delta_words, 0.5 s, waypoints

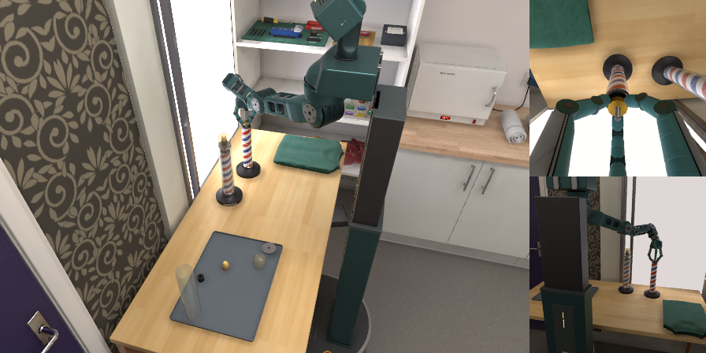R -100 969 1579, 0 100 0, -78 0 -63, 26, tips 0 -22 152, 18 10 152, -19 11 152. Base. Camera 1271, -1 64 77, 100 1 0

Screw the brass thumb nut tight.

R up 1 near 1 ccw 3 open 8t500496500i503502500m498501500 B500500500
